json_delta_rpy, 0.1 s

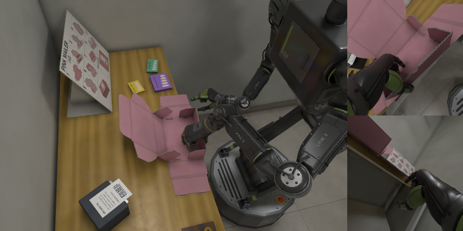R 340 -205 708, 83 -23 -51, 49 -15 86, 42, tips 15 8 125, 15 85 126, 6 44 74, -10 40 66, -22 39 60. L 433 53 781, -10 4 -99, -94 32 11, 40, tips 15 -10 125, 15 -86 125, 6 -44 72, -10 -40 64, -21 -39 58. Base. Camera 688 620 1680, -17 -62 -77, -97 23 4

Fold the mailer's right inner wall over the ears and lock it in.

{"right": {"position": {"x": 11.2, "y": -0.4, "z": 0.1}, "rotation": {"roll": -0.3, "pitch": -0.3, "yaw": 0.1}}, "left": {"grip": 0.39}}
